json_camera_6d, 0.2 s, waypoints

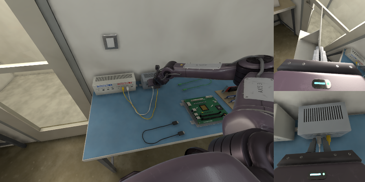R 119 -47 790, -12 13 98, 98 -13 13, 22. L -678 132 176, -30 -8 95, 72 -67 18, 3. Base. Head -25 46. Camera 598, 0 -69 -72
{"right": {"position": [0.119, -0.047, 0.790], "rotation": [-0.144, -0.983, 0.118, 0.983, -0.128, 0.133], "gripper": 0.022}, "left": {"position": [-0.678, 0.132, 0.176], "rotation": [-0.625, -0.737, -0.259, 0.719, -0.672, 0.176], "gripper": 0.003}, "base": [0.000, 0.000, 0.000], "head": [-0.435, 0.802]}

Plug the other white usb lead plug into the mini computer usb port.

{"right": {"position": [0.120, -0.048, 0.779], "rotation": [-0.144, -0.983, 0.117, 0.983, -0.128, 0.135], "gripper": 0.022}, "left": {"position": [-0.678, 0.131, 0.176], "rotation": [-0.625, -0.736, -0.261, 0.719, -0.673, 0.174], "gripper": 0.000}, "base": [0.000, 0.000, 0.000], "head": [-0.435, 0.802]}
